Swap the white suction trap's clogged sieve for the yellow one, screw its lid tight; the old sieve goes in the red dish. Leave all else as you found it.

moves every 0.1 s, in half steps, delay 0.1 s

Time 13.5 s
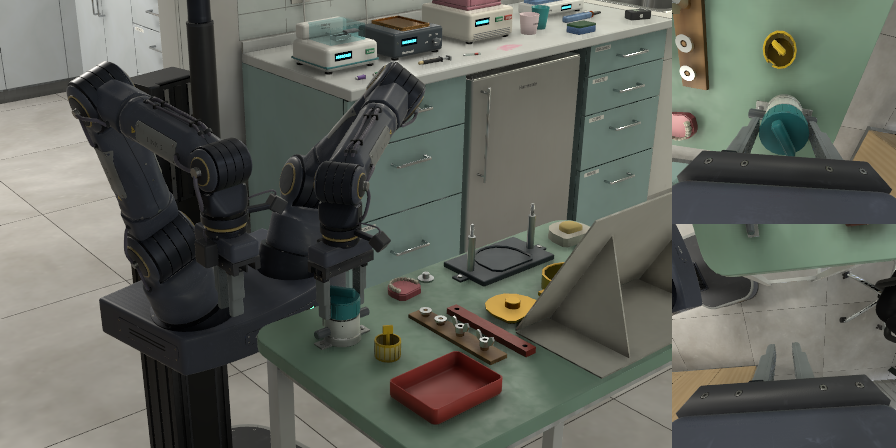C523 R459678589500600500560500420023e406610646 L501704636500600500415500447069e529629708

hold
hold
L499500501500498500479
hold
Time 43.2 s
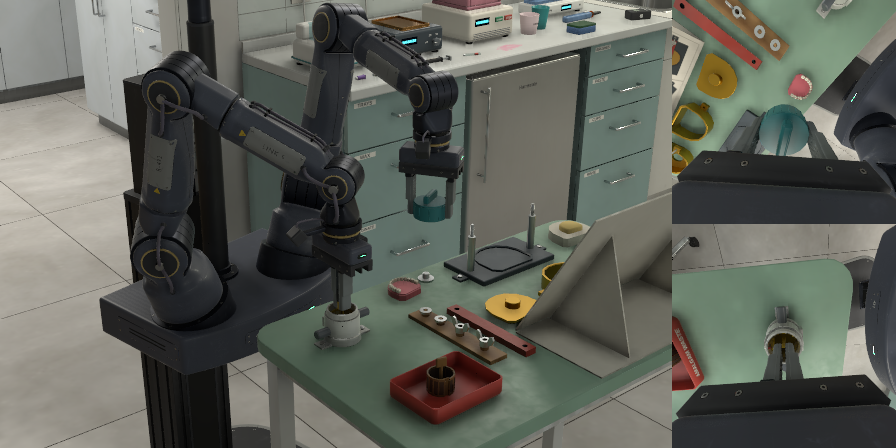C523 R501702636500600500440500580005e434608654 L543679682500600500406500535061e502605747

hold
hold
hold
hold
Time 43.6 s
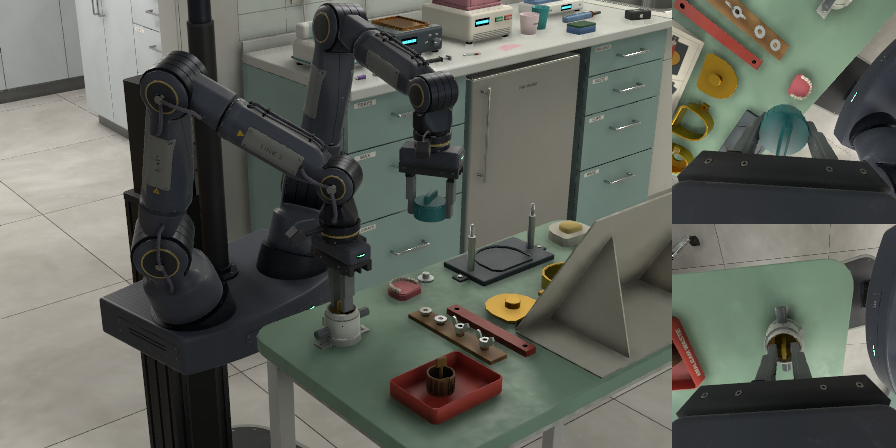C523 R501702635501600500440501580023e433608654 L543679682500600500406500535061e502605748

hold
hold
R499486501
R497468500 L496500499
R494448495 L485502487500504500500
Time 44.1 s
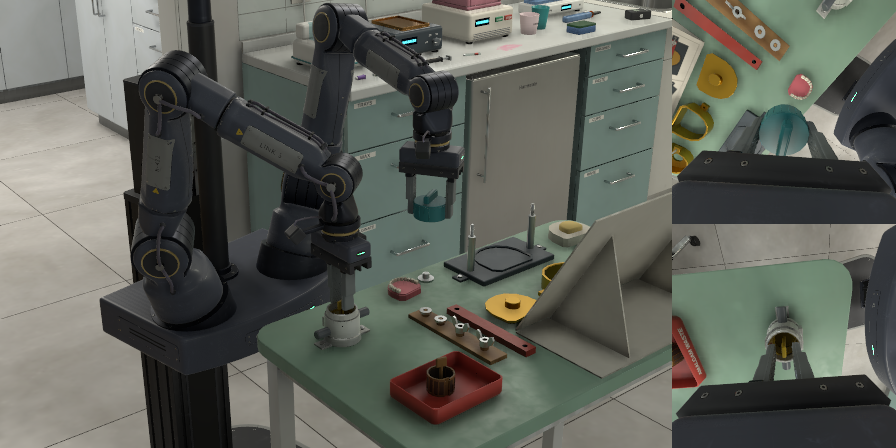C523 R501700635501600500440501580023e433608654 L543679682500600500406500535061e502605748

R485438484 L473506470499508499500
R462446458 L456512450499512499500
R441462437 L440516435500516500500
R432474426 L434518427500518500500
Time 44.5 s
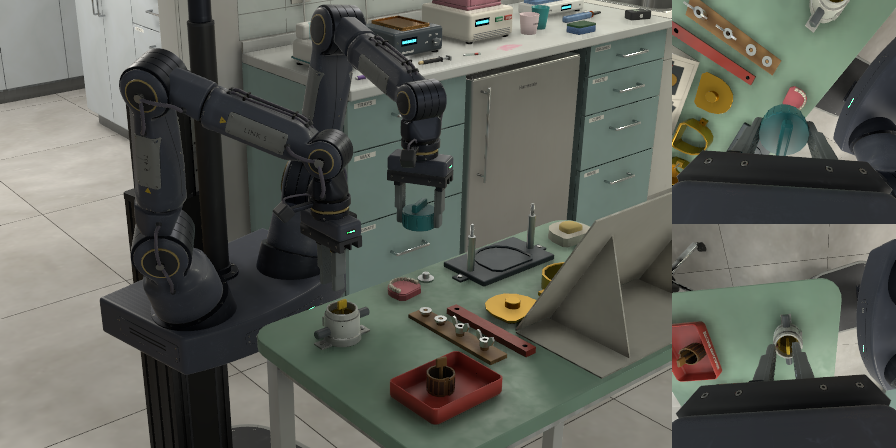C523 R494688627501600500440501580023e422607653 L534682672500600500410500543061e500605741

R429478420 L434520424499520499500
R429480417 L432520423499520499500
R429482417499502501500 L431520424500520500500
R428482419 L432520426499518501500
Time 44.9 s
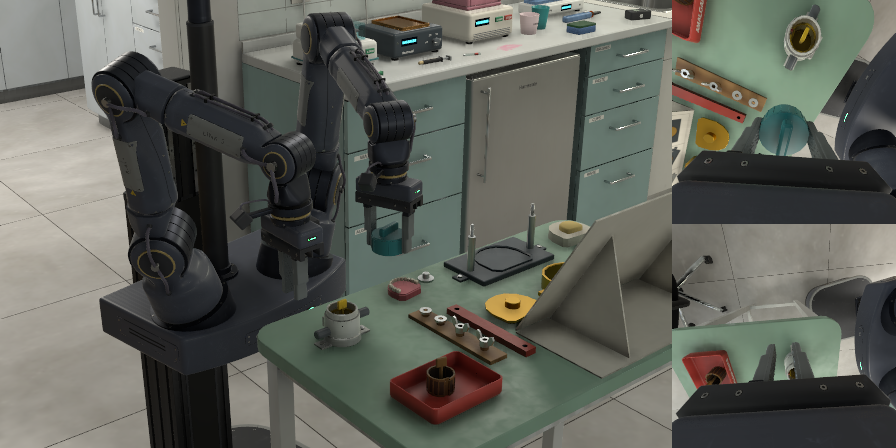C523 R478684610501600500440501580023e413607651 L519687656501600500417501556061e495607728

R429480420 L434520424499518501500
R434480427 L437522430500520500500
R440482432 L440528435500520500500
R455488451 L458536454497516500500
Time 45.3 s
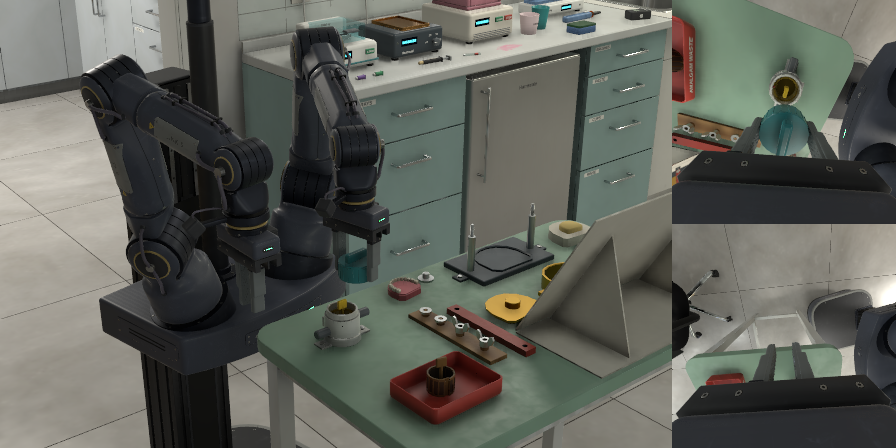C523 R463680593501600500441501580023e410608649 L505692640501600501426500568061e490612714

R473492470 L474542472497512500500
R487494488 L488532489499508501500
L494518497
L499508501
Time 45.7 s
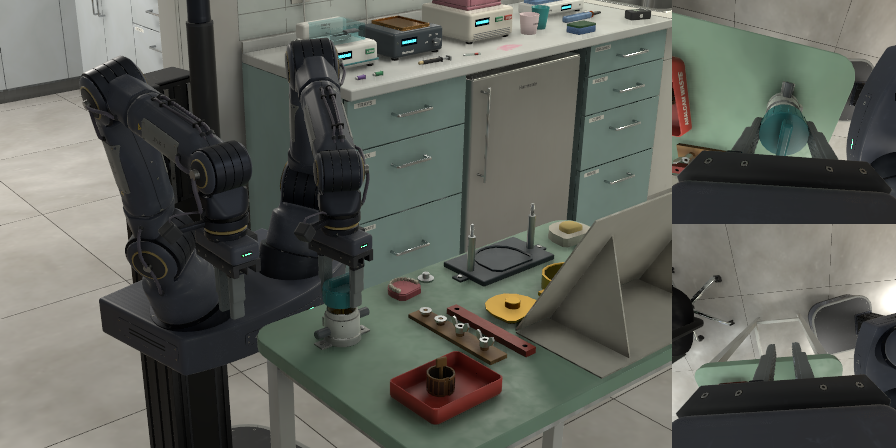C523 R459679588501600500441501580023e410608649 L501699636500600500431500572061e489614709

hold
hold
L501498501
hold
hold
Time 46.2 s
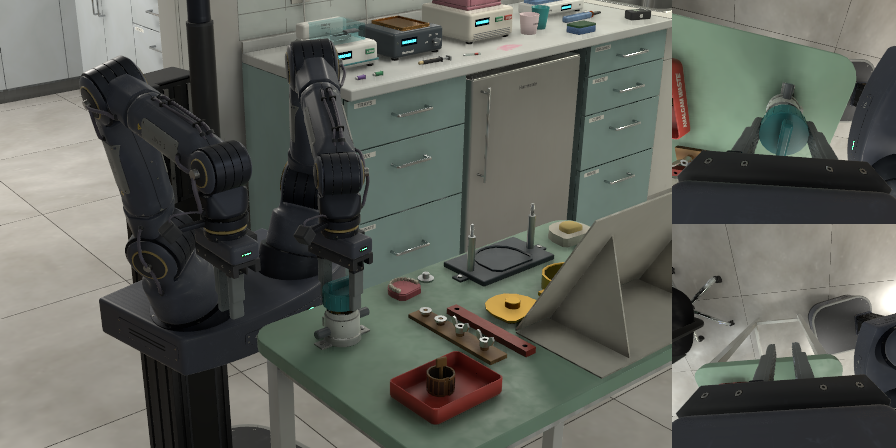C523 R459679589501600500441501580023e410608649 L501700635500600500431500572061e489615709

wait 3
R502498504 L500498506
hold
R502498504 L500498503
L500498503500502500500
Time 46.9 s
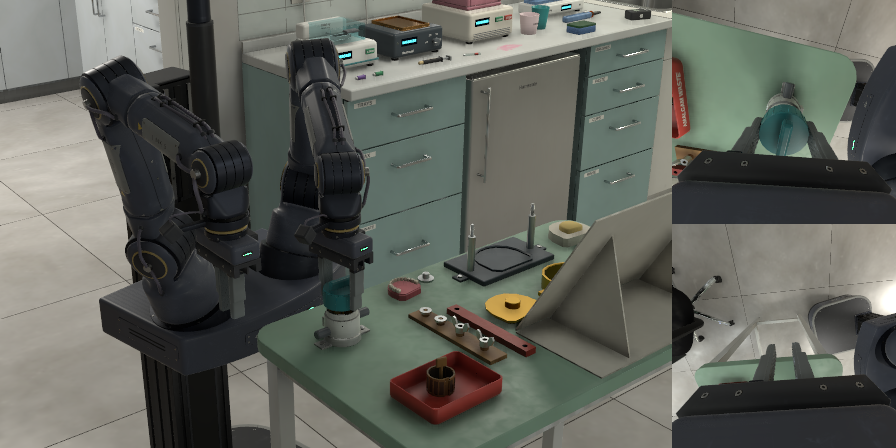C523 R460679589501600500441501580023e410608649 L501700636500600500431500572061e489614709

hold
hold
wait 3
L499502501
L500506500
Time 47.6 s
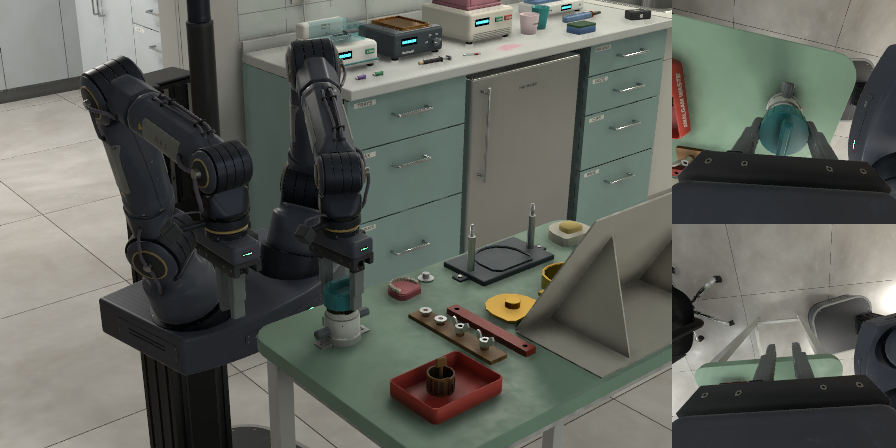C523 R460679589501600500441501580023e410608649 L501700636500600500431500573061e489614709

L501508501
L500508503
L500508503
L500508503
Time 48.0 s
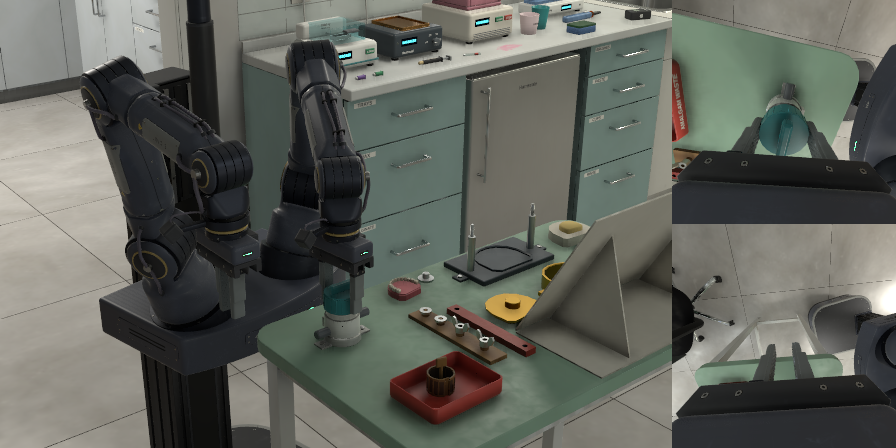C523 R460679589501600500441501580023e410608649 L501702636500600500431500573061e489615708

L500508503
L499508501
L499508501
L500498503
L499498501
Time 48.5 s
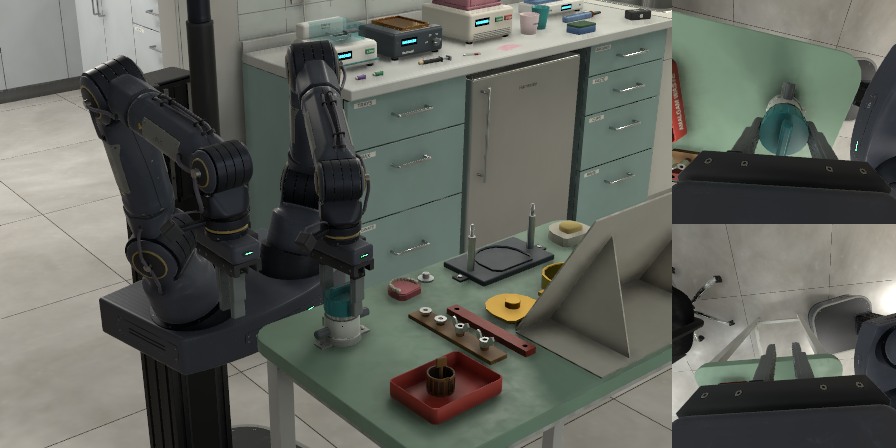C523 R460679589501600500441501580023e410608649 L502703636500600500431500573061e489615708

hold
hold
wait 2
L499498501499544499500
L499500501500590500500
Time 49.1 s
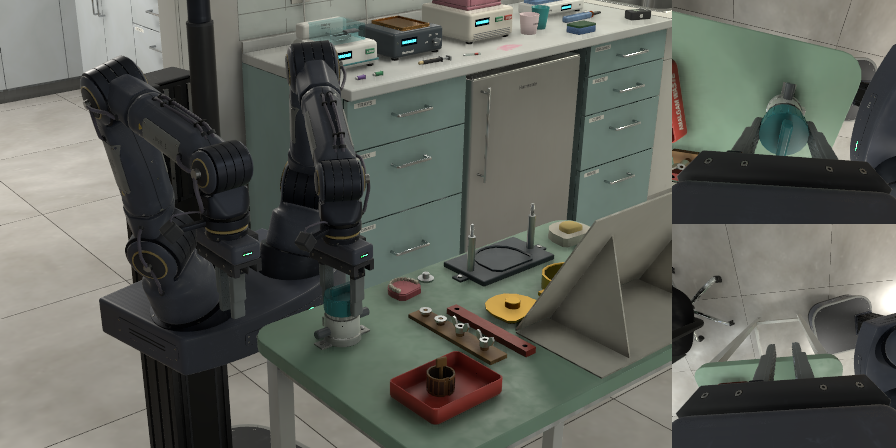C523 R460679589501600500441501580023e410608649 L502703636500600500434500575061e490615708

L497500503500608500500
L497500503500610500500
L497500503500612500500
L497500503500612500500
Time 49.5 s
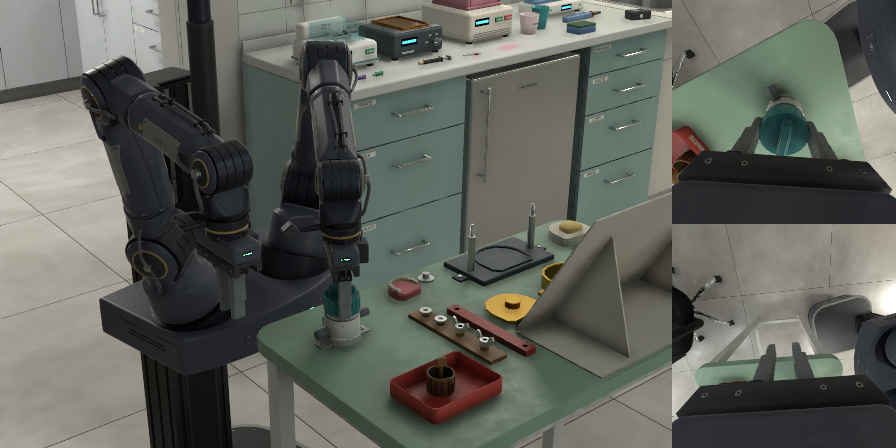C523 R460679589501600500441501580023e410608649 L502703636500600500497500600061e496615709

L499500504500610500500
L499500504500610500500
L499500504500610500500
L499500504500610500500
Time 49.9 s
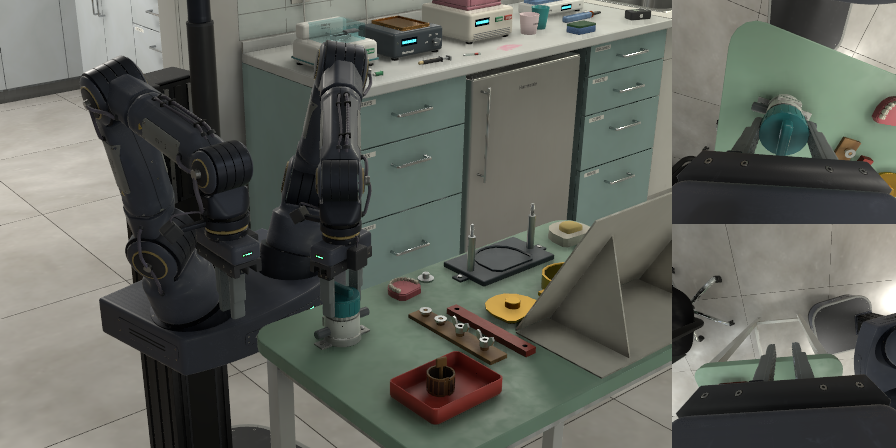C523 R460679589501600500441501580023e410608649 L502703636500600500571500570061e503616709

L499500504500608500500
L499500504500606500500
L499500504501608499500
L499500504500606497500
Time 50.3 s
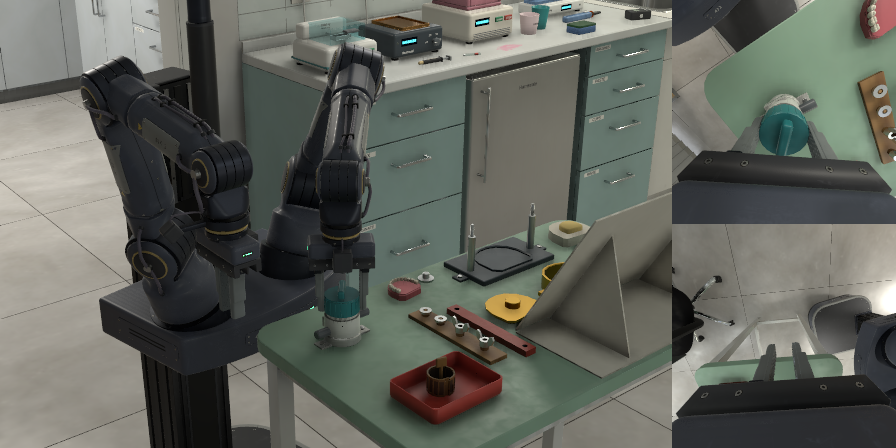C523 R460679589501600500441501580023e410608649 L501703635500600500600500495061e510618709

L500500506499606499500
L502500504499608499500
L502500504500608497500
L502500504499608499500
